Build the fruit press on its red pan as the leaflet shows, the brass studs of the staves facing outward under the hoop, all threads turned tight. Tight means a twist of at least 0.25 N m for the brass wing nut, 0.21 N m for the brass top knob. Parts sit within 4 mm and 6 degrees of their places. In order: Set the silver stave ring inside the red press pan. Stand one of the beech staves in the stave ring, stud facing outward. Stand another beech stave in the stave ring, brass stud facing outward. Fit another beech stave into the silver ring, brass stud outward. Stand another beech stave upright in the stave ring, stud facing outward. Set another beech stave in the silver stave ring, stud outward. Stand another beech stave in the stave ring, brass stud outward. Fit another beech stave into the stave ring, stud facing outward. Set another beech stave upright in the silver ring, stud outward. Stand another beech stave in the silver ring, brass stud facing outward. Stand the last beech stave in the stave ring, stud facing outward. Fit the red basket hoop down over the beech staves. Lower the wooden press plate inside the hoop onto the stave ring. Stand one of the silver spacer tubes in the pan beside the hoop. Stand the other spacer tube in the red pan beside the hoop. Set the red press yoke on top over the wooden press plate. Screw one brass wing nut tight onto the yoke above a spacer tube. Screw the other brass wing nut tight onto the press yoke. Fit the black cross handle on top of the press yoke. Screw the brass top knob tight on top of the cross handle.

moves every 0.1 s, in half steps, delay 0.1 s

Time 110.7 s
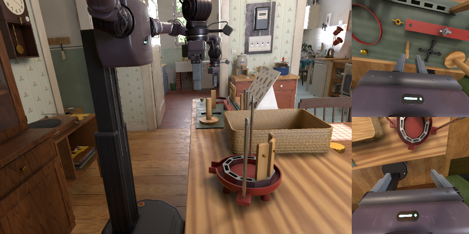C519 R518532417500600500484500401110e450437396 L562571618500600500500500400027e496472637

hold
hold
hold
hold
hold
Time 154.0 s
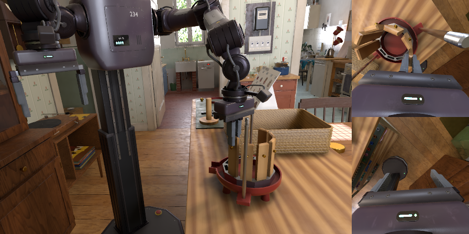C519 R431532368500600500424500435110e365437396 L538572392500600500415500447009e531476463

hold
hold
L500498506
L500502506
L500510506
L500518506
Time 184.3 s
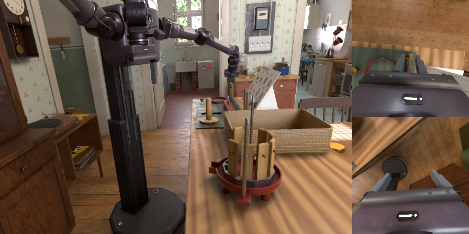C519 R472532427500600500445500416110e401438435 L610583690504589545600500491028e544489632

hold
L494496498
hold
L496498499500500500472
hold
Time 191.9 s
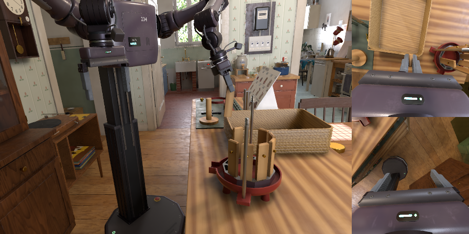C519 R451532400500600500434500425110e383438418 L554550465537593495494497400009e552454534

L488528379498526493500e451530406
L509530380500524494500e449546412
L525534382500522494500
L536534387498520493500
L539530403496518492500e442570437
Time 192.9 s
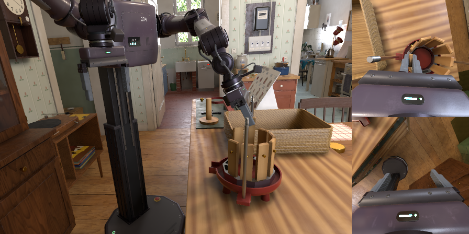C519 R451532400500600500434500425110e383438419 L559567415542589483462500407009e525479498

hold
hold
hold
hold
hold
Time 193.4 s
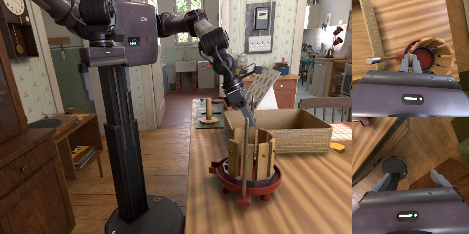C519 R451532400500600500434500425110e383438419 L560567415542589483462500407009e524480498

L501500509
hold
hold
hold
L498502506
L498508506
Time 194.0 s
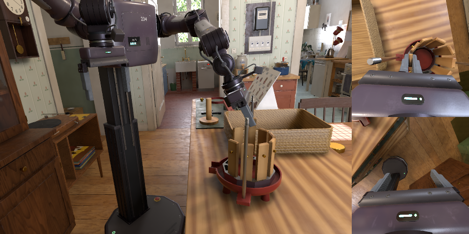C519 R451532400500600500434500425110e383438419 L560567415542589483462500407009e525480498

L499510504
L501508504e491524497
L500508506e492522497
L499510508
hold
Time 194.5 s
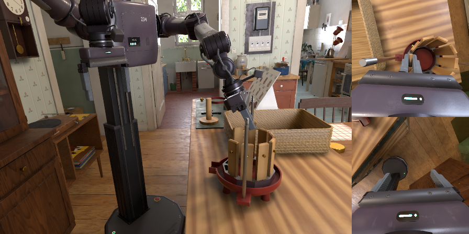C519 R451532400500600500434500425110e383438419 L560570415542589483462500407009e524483498

hold
hold
hold
L500506506
L500516506
L498518506
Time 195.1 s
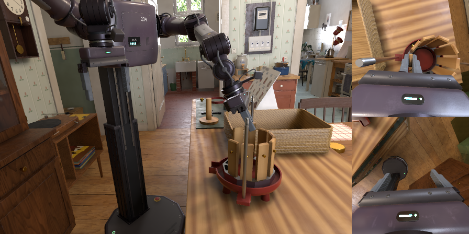C519 R451532400500600500434500425110e383438419 L560572415542589483462500407009e524484497

L498514506
hold
L500500506
hold
L498498506
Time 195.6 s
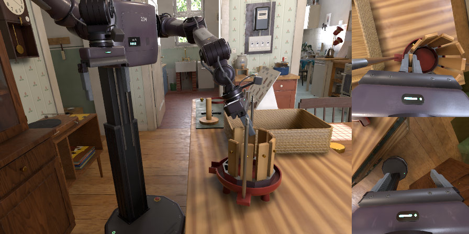C519 R451532400500600500434500425110e383438419 L560575415542589483462500407009e522487497

hold
L498498506500500500519
hold
hold
hold
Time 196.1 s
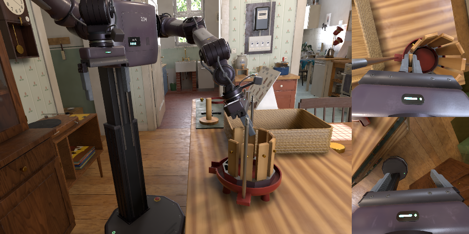C519 R451532400500600500434500425110e383438419 L560575415542589483462500407009e521487497

hold
hold
L499494508
L499480508
L497462508
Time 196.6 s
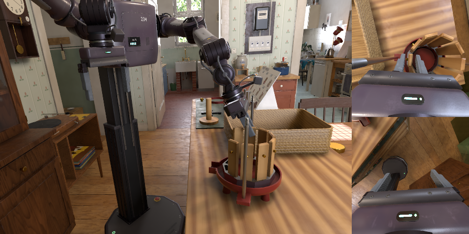C519 R451532400500600500434500425110e383438419 L560575415542589483462500407028e522487497

L492452516497494503500
L482450532495488507500
L474454563493476513500
L470460591490464516500
L490482613487456519500
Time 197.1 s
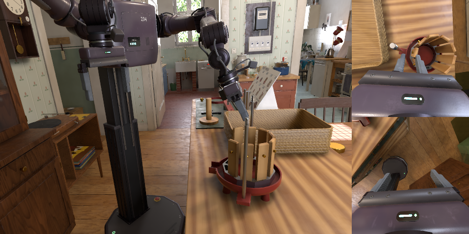C519 R451532400500600500434500425110e383438419 L555562424538591485475494403028e534478504

L511512625488452523500e577506595
L528536614490452522500
L535548593493456519500
L530542566495472513500
L519528541498486506500
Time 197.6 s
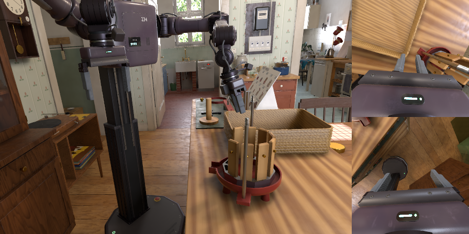C519 R452532400500600500434500425110e383438419 L561569453527596489519484403028e553480528

L508514520
hold
L501498504500500500500
L501498504
R501498504
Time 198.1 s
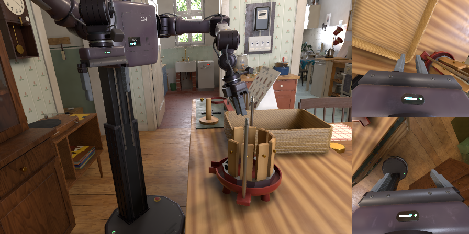C519 R451532400500600500434500425110e382438419 L563571456526596489522483404028e555482533

hold
L501498503
L500498500
hold
hold
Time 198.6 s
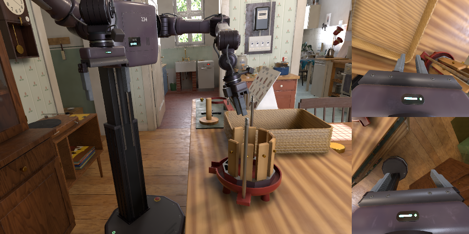C519 R451532400500600500434500425110e383438419 L563571456526596489522483404028e554482533

hold
hold
B497506509
B491518526
B483529544
B478537555
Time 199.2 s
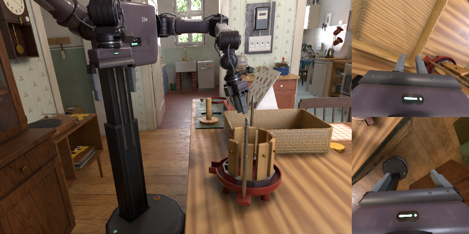C519 R459533404500600501438501421110e387438420 L567571466527596492527484405028e555482541

B476541560
B477541559
B481534550
B486524536
B493511519
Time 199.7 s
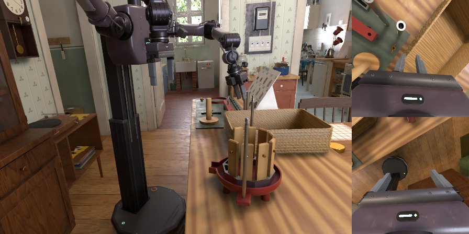C519 R489531441500600499456499410110e415438437 L582571523528596496547483413028e554482590

hold
hold
hold
hold
hold
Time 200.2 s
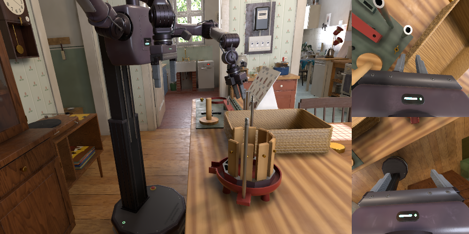C519 R490533439500600500458500409110e419438439 L582572523528596498548484414028e552482596

hold
hold
hold
hold
L499498502
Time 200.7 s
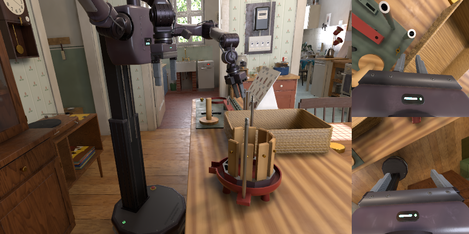C519 R490532441500600500458500409110e419438439 L582571525528596497548483414028e552482597

L497498520500498500500
L495496543497494501500
L497494573496486505500
L499494597493476508500
L504494614492468510500
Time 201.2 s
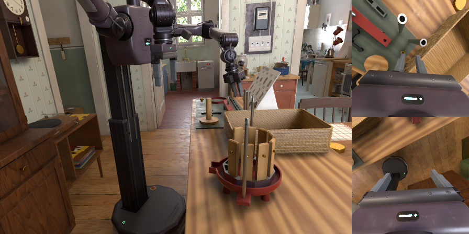C519 R490532441500600500458500409110e419438439 L582570536526597497555483419028e553482606

L509496624493464513500
L517498627493460514500
L520500628493454514500e472494584
L521500626494448517500e470494572
L519502626496446518500e470500561
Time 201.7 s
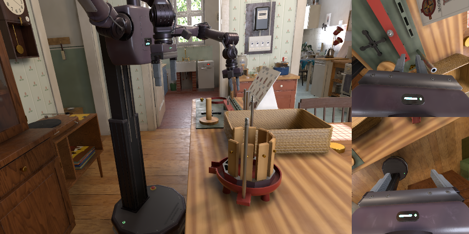C519 R491532441500600500458500409110e419438439 L587570571514599498584487448028e547481634

L521504626497458514500e470494555
L523502627499474508500
L524500625501484504500
L523502627501486504500
L524502625501488504500
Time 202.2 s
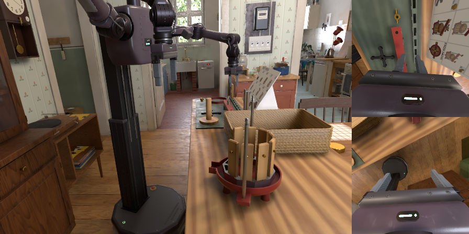C519 R491532441500600500458500409110e419438439 L594571606505600499597495476028e538480651

L524502625501490503500
L526502624501490503500
L526500624499492502500
L524500623499492502500
L524502619502490501500
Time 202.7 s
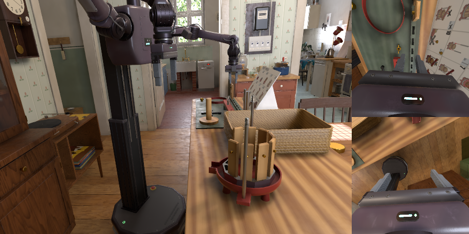C519 R491532441500600500458500409110e419438439 L602572644501600499599499487028e532480657

L521504603502492501500e526502473
L516506582502494501500
L510510550
L502514524
L499508508
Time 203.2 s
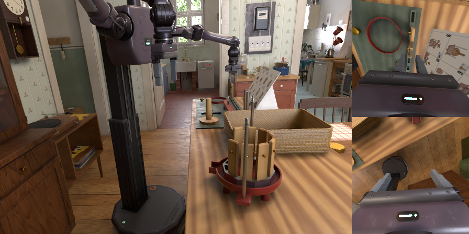C519 R491532441500600500458500409110e419438439 L607575663500600500600500491028e537482652

L497500501
hold
hold
hold
hold
L495498496
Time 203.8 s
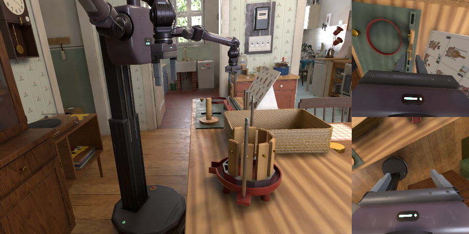C519 R491532441500600500458500409110e419438439 L607576664500600500600500491028e537482651

hold
L494496498
hold
hold
hold
L496514499
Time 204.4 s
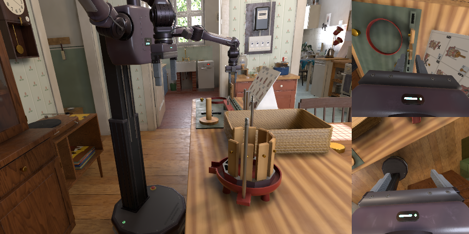C519 R491532441500600500458500409110e419438439 L607575664500600500600500491028e537482651

L497532501
L497538501
L498534499
L496520501
hold
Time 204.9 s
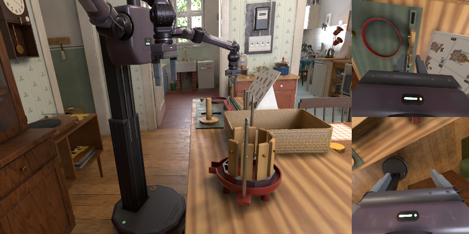C519 R491532441500600500458500409110e419438439 L607583664500600500600500491028e539486648

hold
hold
hold
hold
L497498497500500500472
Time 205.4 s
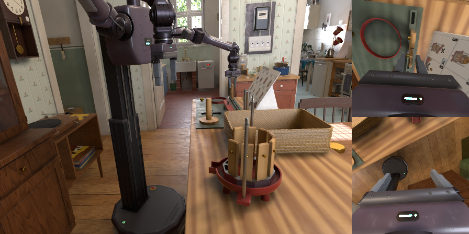C519 R491532441500600500458500409110e419438439 L607584664500600500600500491028e539487648

hold
hold
hold
hold
hold
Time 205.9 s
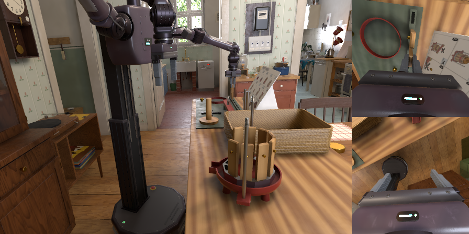C519 R491532441500600500458500409110e419438439 L607584664500600500600500491009e539487648

L496488499
L496472499
L494464487
L490464469
L485468446
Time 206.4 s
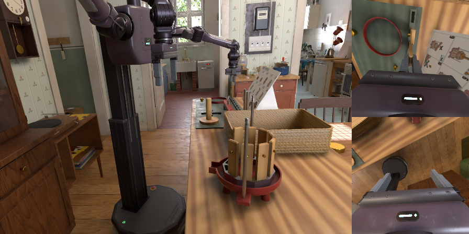C519 R491532441500600500458500409110e419438439 L607578661500600500600500491009e536483652

L481470417500498500500
L478468395
L476468383499498502500
L476468377499496502500
L475468374e515490482
